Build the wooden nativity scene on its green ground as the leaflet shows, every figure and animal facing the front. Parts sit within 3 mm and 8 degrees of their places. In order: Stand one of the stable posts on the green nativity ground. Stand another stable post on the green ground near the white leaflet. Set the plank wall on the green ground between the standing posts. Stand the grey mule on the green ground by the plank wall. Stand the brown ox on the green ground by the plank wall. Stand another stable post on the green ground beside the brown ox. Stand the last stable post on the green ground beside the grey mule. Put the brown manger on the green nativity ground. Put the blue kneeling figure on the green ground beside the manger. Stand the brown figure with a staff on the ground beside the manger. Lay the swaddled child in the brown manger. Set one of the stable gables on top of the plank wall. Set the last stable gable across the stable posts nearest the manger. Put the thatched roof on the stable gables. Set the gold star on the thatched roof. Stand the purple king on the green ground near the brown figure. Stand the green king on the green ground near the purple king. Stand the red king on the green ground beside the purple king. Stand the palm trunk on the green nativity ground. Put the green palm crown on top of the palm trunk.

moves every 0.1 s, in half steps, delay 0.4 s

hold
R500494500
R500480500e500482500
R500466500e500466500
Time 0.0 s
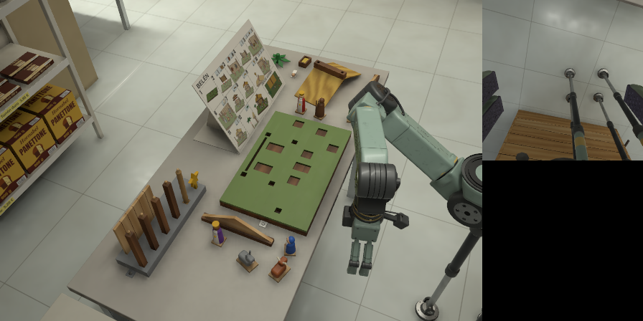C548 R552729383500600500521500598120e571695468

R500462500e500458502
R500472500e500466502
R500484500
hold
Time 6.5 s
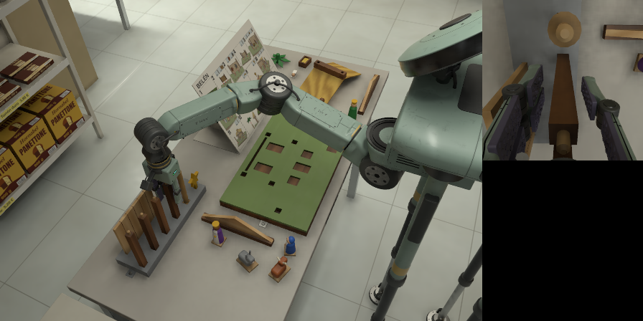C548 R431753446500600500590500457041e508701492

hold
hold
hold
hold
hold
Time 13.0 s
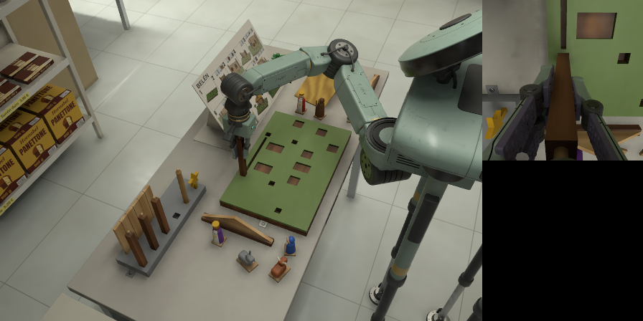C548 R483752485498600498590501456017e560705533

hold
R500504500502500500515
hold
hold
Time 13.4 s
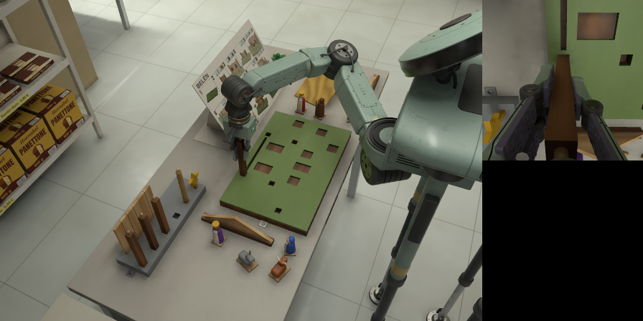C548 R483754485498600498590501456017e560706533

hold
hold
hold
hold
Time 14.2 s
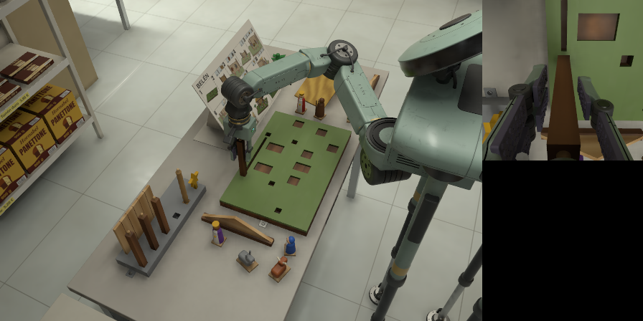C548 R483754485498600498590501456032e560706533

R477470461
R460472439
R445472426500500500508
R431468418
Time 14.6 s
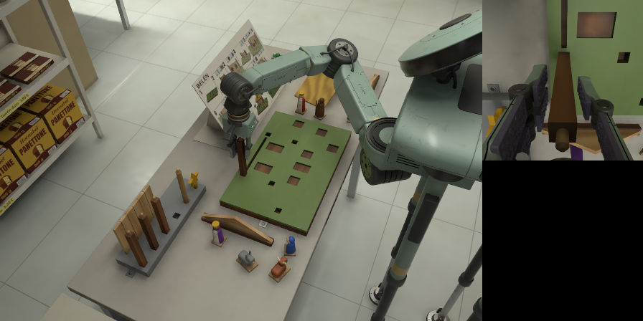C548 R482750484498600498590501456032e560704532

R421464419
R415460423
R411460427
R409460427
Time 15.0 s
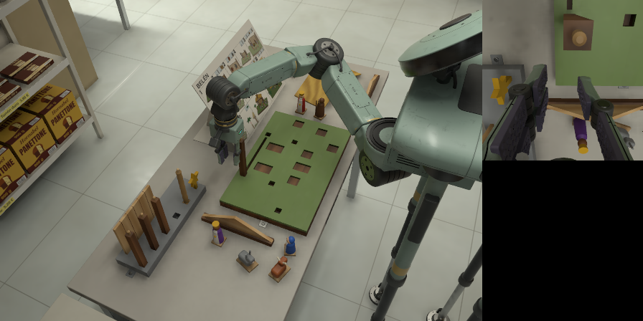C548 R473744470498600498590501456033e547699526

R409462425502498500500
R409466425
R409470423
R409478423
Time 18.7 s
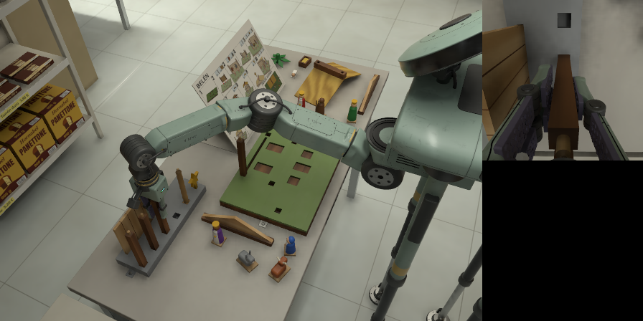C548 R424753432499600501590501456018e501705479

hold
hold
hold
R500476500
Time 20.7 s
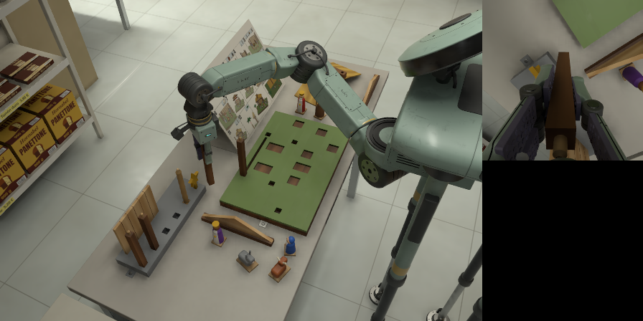C548 R460737471498600500543501410017e534694516

R574512603500546498500
R578514601500546498500
R579516595500542498500
R581516593500542498500
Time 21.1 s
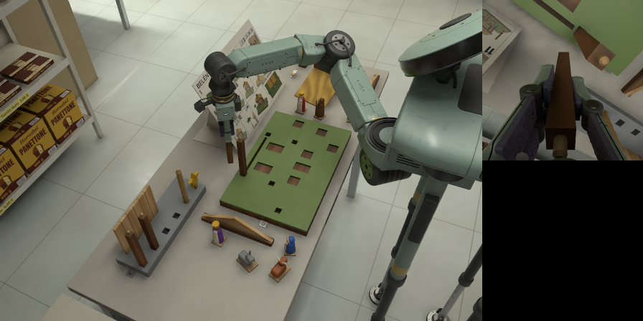C548 R475739494499600500511500401017e555694527

R577514587500540498500
R563512572500532498500
R546510552500524500500
R525506527500514500500
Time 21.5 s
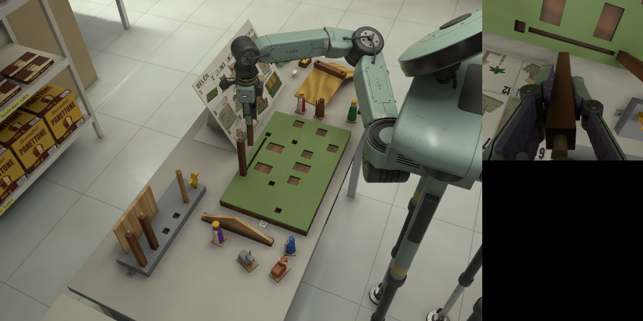C548 R490741513499600500482500402017e577695532

R508502508
hold
hold
R500508500502500498500
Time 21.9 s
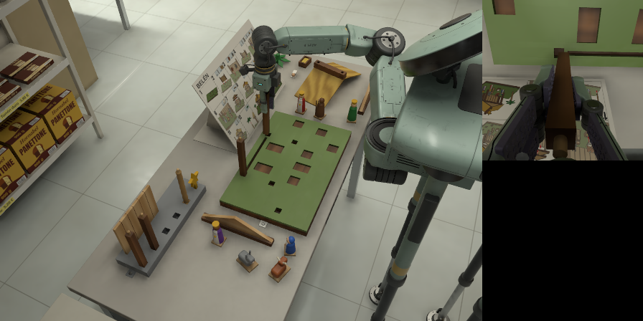C548 R504744529499600499457499410017e593697532

R500516498502500496500
R500520498
R500518498
R500518500
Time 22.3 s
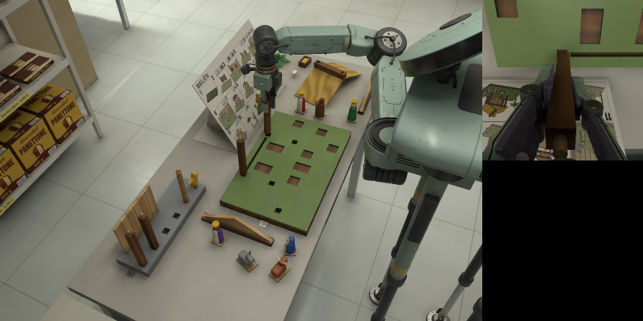C548 R505744530500600499456499410017e594697532

R500524500
R500522500498500498500
R502518500
hold
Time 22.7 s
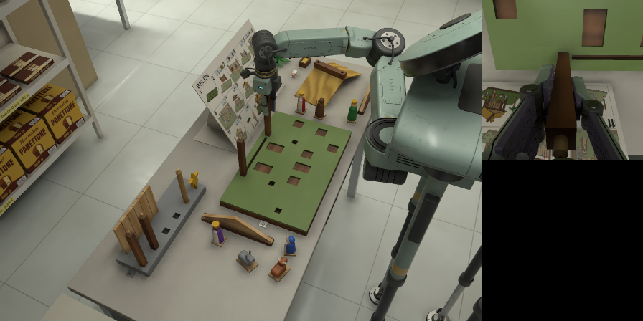C548 R505748529501600501456501410017e594698532

R502504500
hold
hold
R500502500500500498515
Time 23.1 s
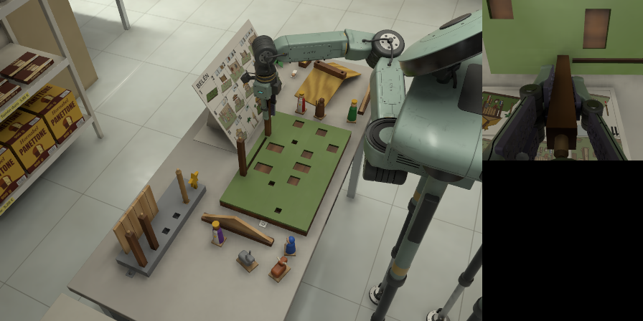C548 R505752529501600500456501410017e594700533

hold
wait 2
R500500500
hold
hold
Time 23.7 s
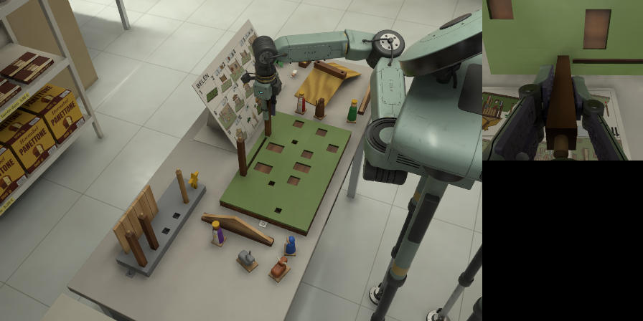C548 R505753529501600500456501410021e594700533

hold
R500476500
R500450500
R498434500500502500500
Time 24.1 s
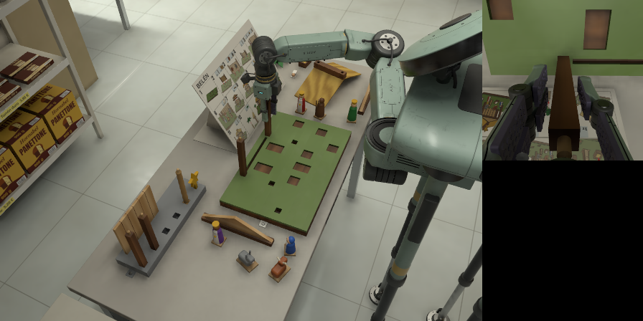C548 R505753529502600500456501410032e594700533

R496428500498506500500
R494426500498510502500
R490426500500514502500
R480426493498524502500
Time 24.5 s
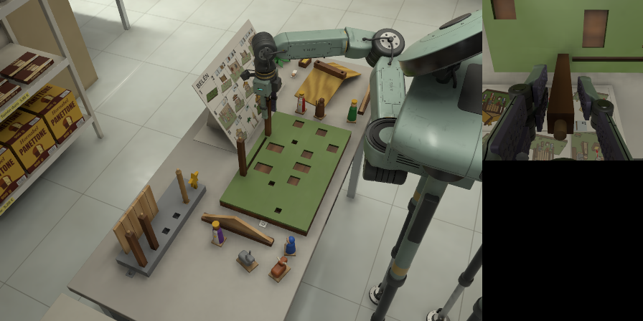C548 R505749529502600500456501410032e593697532

R467432483496532502500e464472487
R451448466494536504500e448494500
R434466448494538504500e438496498
R419482429494538504500e422504501
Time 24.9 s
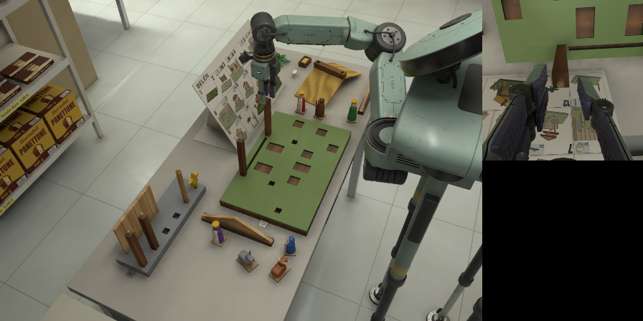C548 R503732529501600499450500414032e591690529

R413494417492538502500e416506497
R411504413490536502500e414508491
R411510411490536502500e410516489
R413514411492534502500e413510483
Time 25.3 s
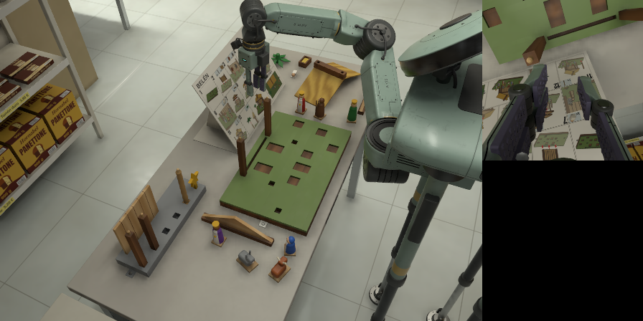C548 R495721524498600496432495427032e581687528

R411514411492536500500e409514477
R409514413490538500500e407520471
R409516411488538500500e411516463
R409518413490538498500
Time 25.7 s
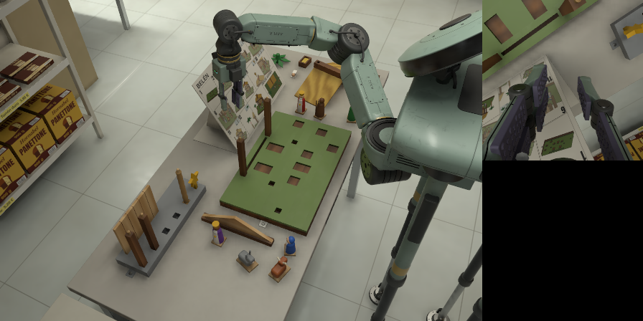C548 R474720504494599490413490452032e562689526

R409518413490538498500
R411520415488538498500e418514447
R409522413488540498500e414534445
R409526413488540496500
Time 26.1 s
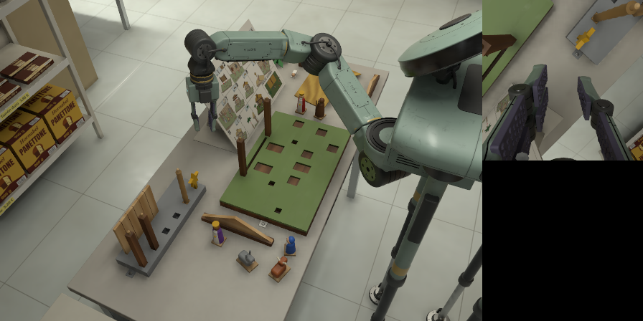C548 R455723485492599485403489478032e542691520

R411528415488538496500
R413526415488536496500
R417526419488536494500
R432524434492530496500
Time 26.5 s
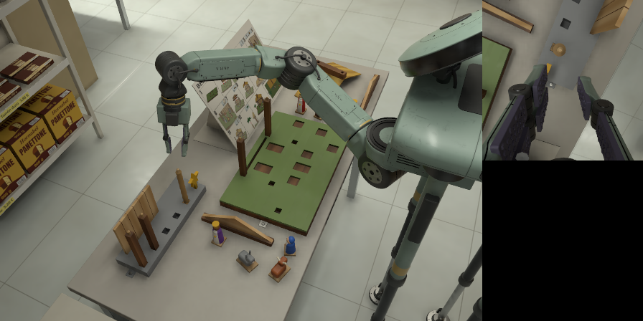C548 R435727466490597480401491507032e523695507

R448518454494522498500
R473508479
R490502494
hold
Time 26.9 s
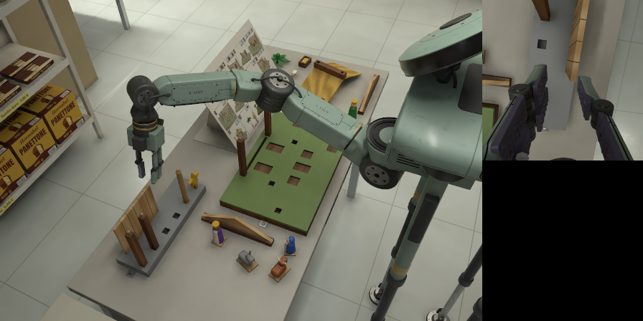C548 R417733448489596474406498534032e507699489

hold
R496492492504502498500
R491490480508502496500
R489510470512500496500
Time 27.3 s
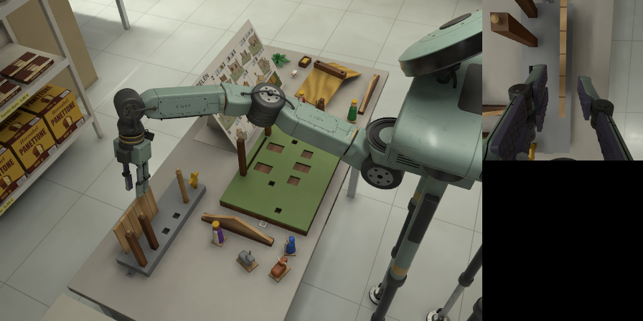C548 R410735441487595472410500543032e502701480

R487538470514500495500
R487554474512502496500
R489556480510502496500
R494550488
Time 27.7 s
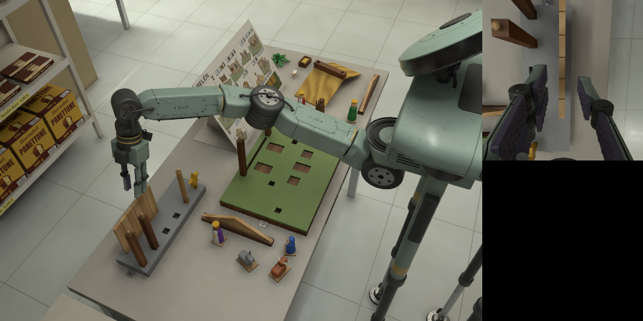C548 R409734440488596475410500544032e501700475

R496540492
R498532498
R500526498
R500514498
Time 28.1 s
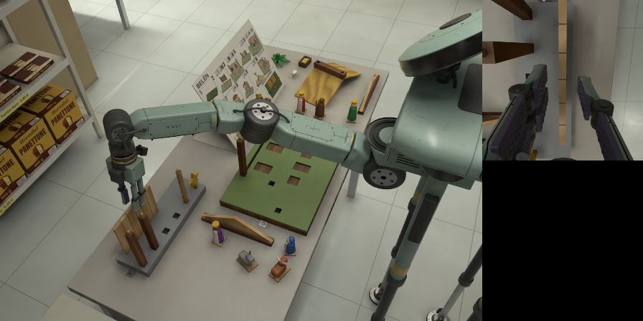C548 R407744434492598484410500544032e497704466

hold
R500500500
R500500500500498500468
hold
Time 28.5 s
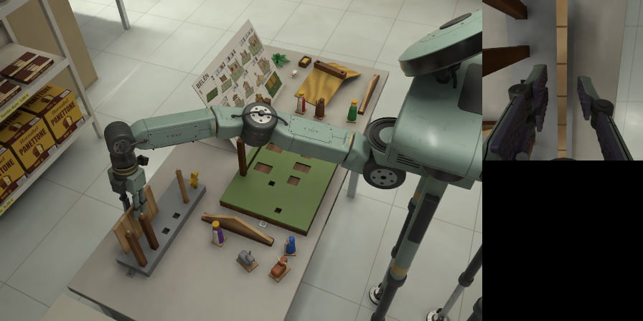C548 R406751433492598484410500544032e497707468

hold
hold
hold
hold
hold
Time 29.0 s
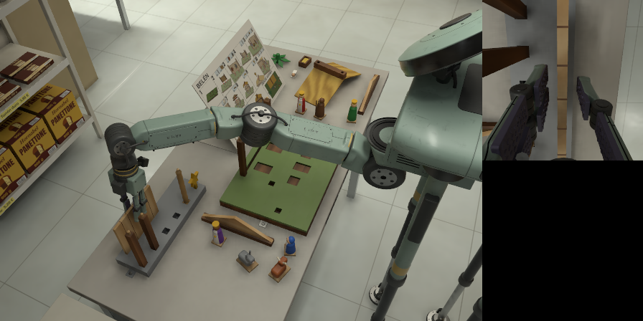C548 R406752433492598484410500543028e497708468

hold
hold
hold
hold
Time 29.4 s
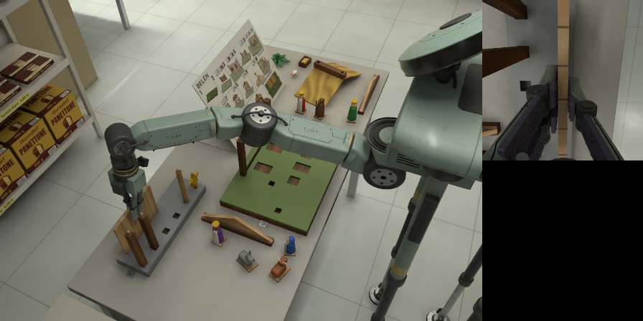C548 R406752433492598484410500544008e497708468

hold
R500476500
R500452502
R502444506502496500500
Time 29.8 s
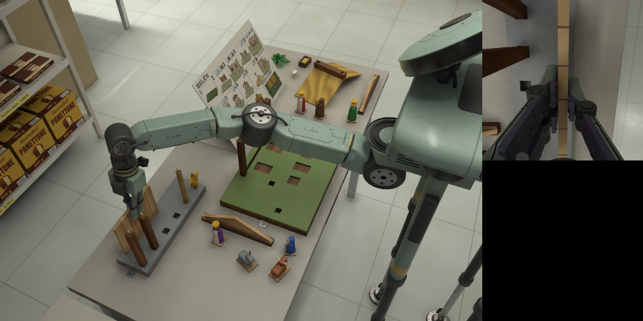C548 R406752433492598484410500544007e497708468

R503454516504488502500
R507462538506472504500
R512466560508456508500
R517470575510444508500
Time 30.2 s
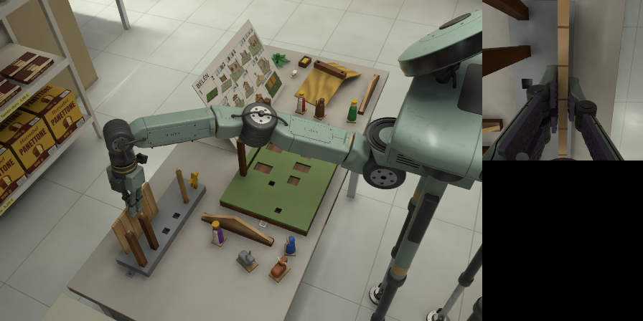C548 R406747433492598484410500544007e497706465

R521472583512436508500
R523476585514434507500
R525476587516432505500
R527480581514432503500
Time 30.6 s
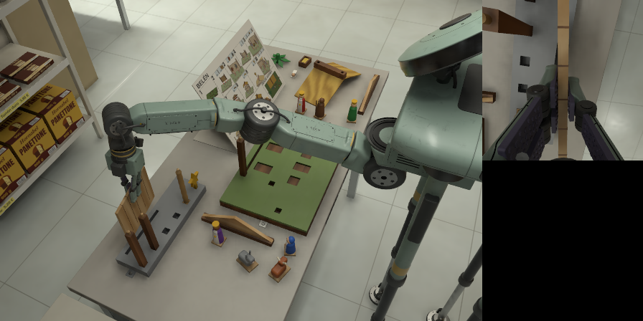C548 R408738441492599487403495525007e498702467

R531484577514430501500
R535488573512434500500
R539490569512436500500
R544494564512434498500
